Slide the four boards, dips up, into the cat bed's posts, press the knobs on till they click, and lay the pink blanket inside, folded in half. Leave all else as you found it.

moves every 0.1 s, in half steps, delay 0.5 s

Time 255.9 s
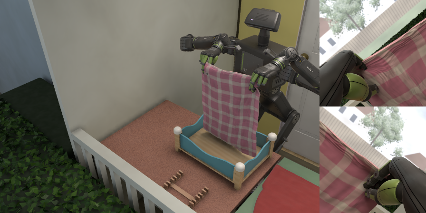C535 R546699602461576448455435439000t516540625i526552626m503547625r490543556l478542551e530705699 L594699555458587475574549545000t517463625i526451625m508452626r490457556l478458551e691714556

R522476520 L520486521500502496500
R524484524 L520492521502502496500
R524490528 L520494523
R524494530 L520494523
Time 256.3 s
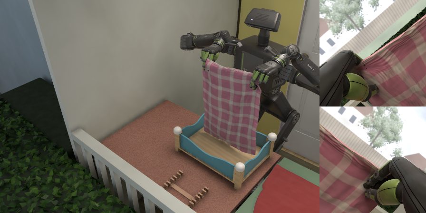C535 R549693604462576448455435439000t516540625i526552626m503547625r490543556l478542551e531702699 L596696557459588475575548545000t517463625i526451625m508452626r490457556l478458551e690713556

R526494530 L520496523502502498500
R526494528 L520496523
R526496528e504484506 L520496521502500498500
R526496528 L520496521500500498500
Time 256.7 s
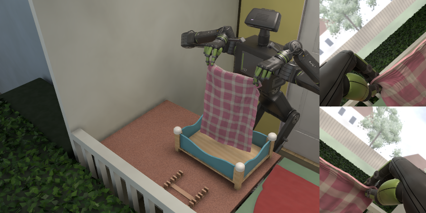C535 R554690609462576448455435439000t516540625i526552626m503547625r490543556l478542551e532699700 L600695561460589477577546544000t517463625i526451625m508452626r490457556l478458551e691712557

R526496528 L520496523500502496500
R524496526 L518496521
R522496522 L515496517502500498500
R513498515 L509496511
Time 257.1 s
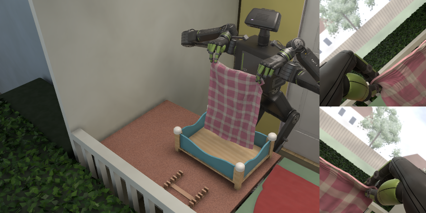C535 R559689614462576447455435439000t516540625i526552626m503547625r490543556l478542551e533696701 L604694565461589478578545544000t517463625i526452625m508452626r490457556l478458551e692712557

R505498508
L500498504
hold
hold
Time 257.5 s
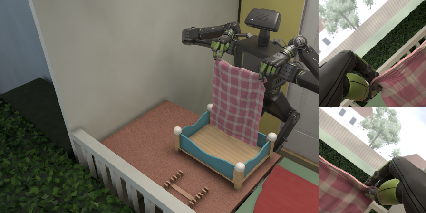C535 R564689619462576447455435439000t516540625i526552626m503547625r490543556l478542551e533694701 L608694568463590478579543544000t517463625i526452625m508452626r490457556l478458551e693712558

hold
hold
R502498506 L502498506
hold
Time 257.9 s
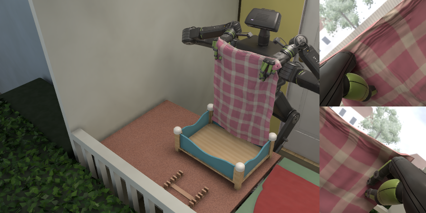C535 R565689619462576448455435439000t516540625i526552626m503547625r490543556l478542551e534694701 L608694569463590478579543544000t517463625i526452625m508452626r490457556l478458551e693711558

hold
hold
hold
hold
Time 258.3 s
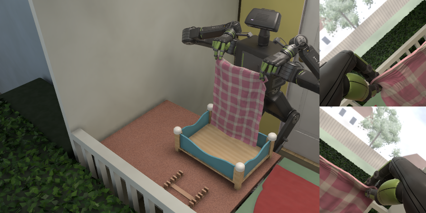C535 R565689620462576448455435439000t516540625i526552626m503547625r490543556l478542551e534694701 L609694569463590478579543544000t517463625i526452625m508452626r490457556l478458551e693711558

hold
hold
hold
hold
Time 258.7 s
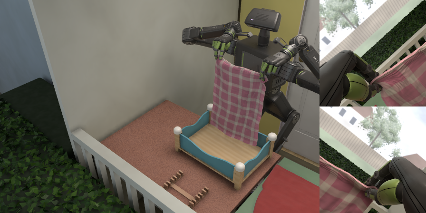C535 R565689620462576448455435439000t516540625i526552626m503547625r490543556l478542551e534693701 L609694569463590478579543544000t517463625i526452625m508452626r490457556l478458551e693712558

hold
hold
hold
L500498504
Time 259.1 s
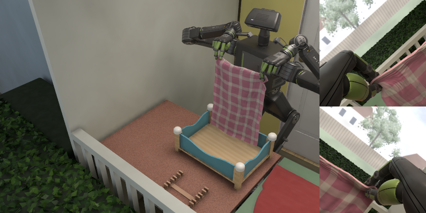C535 R565689620462576448455435439000t516540625i526552626m503547625r490543556l478542551e534693701 L609694569463590478579543544000t517463625i526452625m508452626r490457556l478458551e693712558

R500508502 L500506502
R498518500502498498500 L498516500
R494522494 L496522498
R489522491504500498500 L492522495
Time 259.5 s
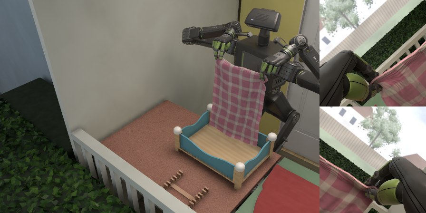C535 R565689620462576448455435439000t516540625i526552626m503547625r490543556l478542551e534693701 L609694569463590478579543544000t517463625i526452625m508452626r490457556l478458551e693711558

R481520483504500498500 L483520485
R472518474504500496500 L474518478
R466518471 L470518474500498498500
R468518470504500498500 L468520472
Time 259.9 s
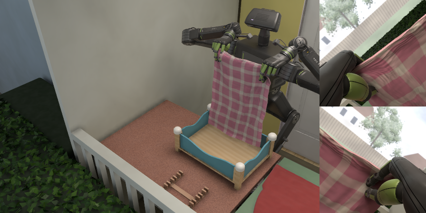C535 R564692619463577448454436438000t516540625i526552626m503547625r490543556l478542551e533696701 L608698568463590479579543544000t517463625i526452625m508452626r490457556l478458551e695713558

R466520471504500496500e496514498 L468520472500498498500
R465520469504498496500 L468520472
R463524469504500496500 L468524470500498500500
R463528467506500496500 L465528469500496498500
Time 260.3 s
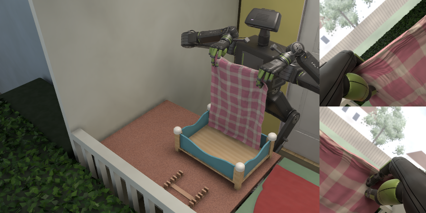C535 R560696614465579450453439436000t516540625i526552626m503547625r490543556l478542551e532699700 L604702564463591479579542544000t517463625i526452625m508452626r490457556l478458551e695715558

R465532467506500498500 L465532469e492504497
R465536469504500498500 L466536471500498500500e494502498
R465546469506500496500 L468542472502498500500
R468552470508500493500 L468550472502498498500
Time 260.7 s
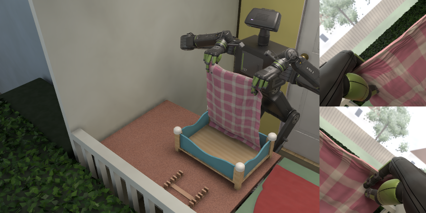C535 R551702606467582453451443434000t516539625i526552626m503547625r490543556l478542551e530704699 L596708557465591479579541546000t517463625i526452625m508452626r490457556l478458551e692716557

R468558470508500493500 L470556474
R468558470506500496500 L472558474500498498500
R468560470506500496500 L474560474502498498500
R470558472506500494500e503526486 L472558476502498498500
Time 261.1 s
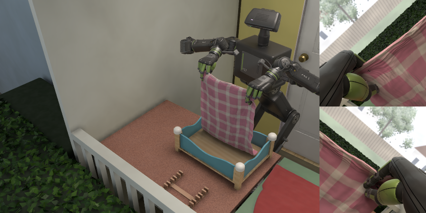C535 R543711598470585458450448431000t516539625i526552626m503547625r490543556l478542551e530710697 L588716549467592479579539548000t516463625i526452625m508452626r490457556l478458551e690717556

R470560472508498493500e505524484 L472558474500498498500
R470558470506498496500e505524486 L472558476500500498500
R468560470506500496500 L472560476502500498500
R468556472506500496500 L472558474502498498500
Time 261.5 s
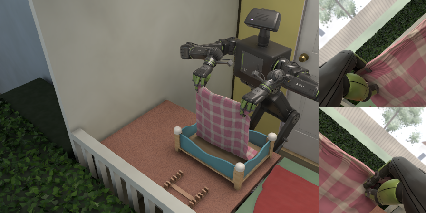C535 R536724591473589462447454429000t516539625i526552626m503547625r490543556l478542551e530717694 L582729543469593480579537549000t516463625i526452625m508452626r490457556l478458551e688720555

R474558476508500493500 L474560478500498498500e477506494
R483558485510500493500 L483560485502498496500e482508497
R509546509513500491500 L502546506505498490500
R533534534515500489500 L526536526511500483500
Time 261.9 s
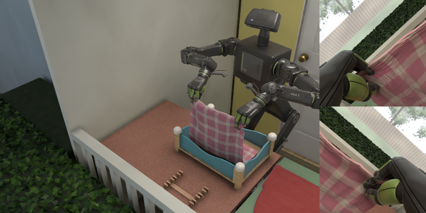C535 R529738584477592467446460426000t516539625i526552626m503547625r490543556l478542551e531722691 L576743537471594481579535550000t516463625i526452625m508452626r490457556l478458551e684723554

R544526545517500489500 L539526539513500481500
R544526545517500489500 L541524543513500483500
R543526541517500487500 L539528541513500483500
R541530541517500487500 L539532537513500481500
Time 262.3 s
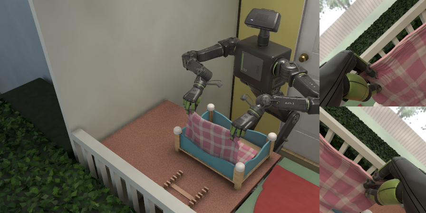C535 R526751581483595475444470423000t516539625i526552626m503547625r490543556l478542551e533726687 L573756533475595483580530552000t516463625i526452625m508452626r490457556l478458551e681725553

R539534539517500489500 L537534535511500481500
R537536537517500489500e500508502 L535536535511500483500
R533538534515500489500e500510502 L531536534509500485500
R530538530511500491500e500512502 L528538528509498485500
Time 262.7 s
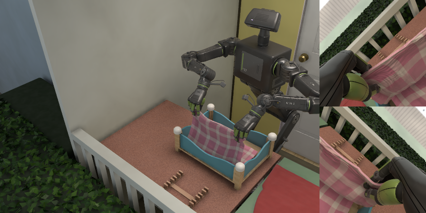C535 R536757590492599487442484420000t516539625i526552626m503547625r490543556l478542551e532728689 L582762542488599492583514554000t516463625i526452625m508452626r490457556l478458551e684725554

R528542528511500491500 L526542526509500487500
R526544526511500491500 L524542524507500487500
R526546526511500491500 L524544524507500487500
R524544524511500491500 L522542524507500487500
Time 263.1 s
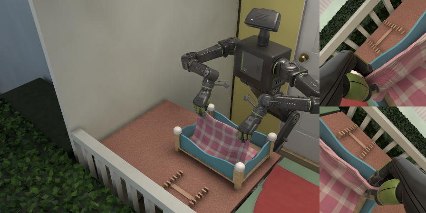C535 R544765598500600498441499419000t516539625i526552626m503547625r490543556l478542551e532730691 L589770549500600500584500555000t516463625i526452625m508452626r490457556l478458551e686725555

R524546524511500491500 L524542524507500489500
R526546524511498493500 L522542524507500489500
R522540522511498493500 L522538520507500489500
R517530517508500493500 L518530519505500492500
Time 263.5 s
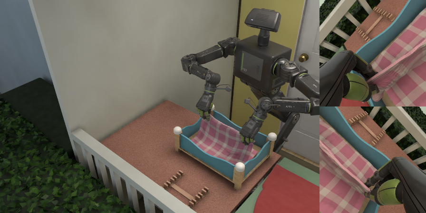C535 R550775603506600507442509419000t516539625i526552626m503547625r490543556l478542551e532735691 L595780554510599506583489555000t516463625i526452625m508452626r490457556l478458551e687727555

R511518511 L509516511
R504504506502500500500
hold
hold
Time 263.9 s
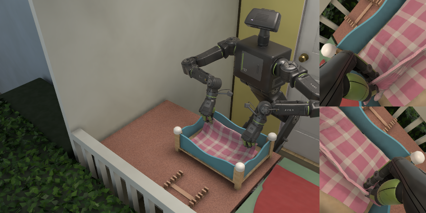C535 R555785608512598515443519420000t516539625i526552626m503547625r490543556l478542551e533740692 L600789559518598511582479554000t516463625i526452625m508452626r490457556l478458551e687729555

hold
hold
R498498502
L500498502
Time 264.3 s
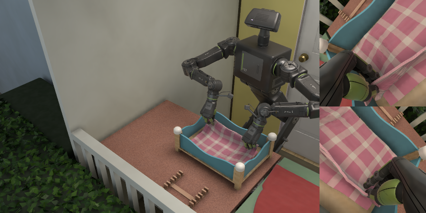C535 R556788609514598517443522421000t516539625i526552626m503547625r490543556l478542551e533741692 L601792560520597512581477554000t516463625i526452625m508452626r490457556l478458551e687729555

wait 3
R494484496496500502500 L494484496498500502500
R483468487494500504500 L485468489496500506500
R472450478490500507500e497470492 L477450482495500508500e496484496
R466440473489500509500e497464490 L472438474495500510500
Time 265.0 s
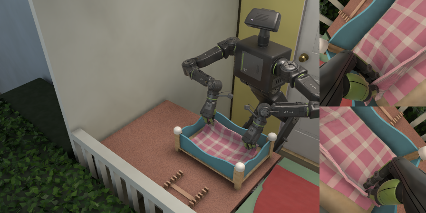C535 R556788609514598517443522421000t516539625i526552626m503547625r490543556l478542551e533741692 L601792560520597512581477554000t516463625i526452625m508452626r490457556l478458551e687730555

R462432471487502509500e497466492 L468430472493500513500
R462432471487502509500e499466490 L466432473493500515500
R461434469487500511500 L466432471491500515500
R459436467487500511500 L466434471491500515500
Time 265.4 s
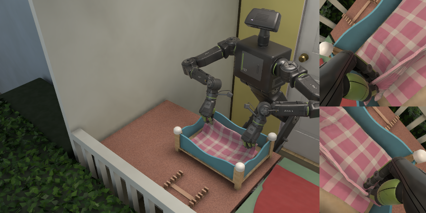C535 R553784607511598515443519420000t516539625i526552626m503547625r490543556l478542551e533740691 L599788558517598511582480554000t516463625i526452625m508452626r490457556l478458551e687729555

R459442465487500511500 L463440469491500515500
R459448463485500511500 L461444465489500515500
R457452461483500513500 L461450463487500517500
R457458461483502513500 L461456463487500519500
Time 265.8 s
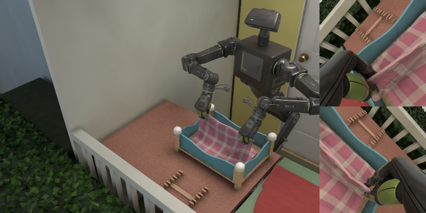C535 R544768598504600504441506419000t516539625i526552626m503547625r490543556l478542551e532730689 L590772550506600505583492555000t516463625i526452625m508452626r490457556l478458551e685725554

R457460459483500513500 L461460461487500519500
R457466461483500511500 L461466461487500517500
R461478467483500511500e505494490 L465480467489500515500
R470494472487500509500 L472496474491500513500
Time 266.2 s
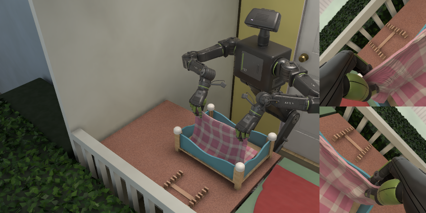C535 R534757589495600494441492420000t516540625i526552626m503547625r490543556l478542551e533726687 L581761542495600497583506555000t516463625i526452625m508452626r490457556l478458551e681724553

R474508478490500507500 L476510480495500510500
R479520482494500504500 L481518483496500506500
R483524485494500504500 L485522485496500504500e490502499
R487522491 L487520491496500504500
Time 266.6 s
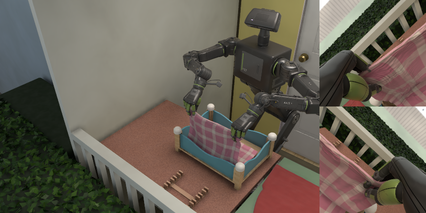C535 R525750580487597482442478421000t516540625i526552626m503547625r490543556l478542551e534724684 L573754533483598489582521554000t516463625i526452625m508452626r490457556l478458551e677725553

R502518506500500500500 L500514504500500500500
R518512521504500496500 L516510521504500494500
R531510536508500493500 L529510534505500490500
R539514543511500491500 L535514539507500487500
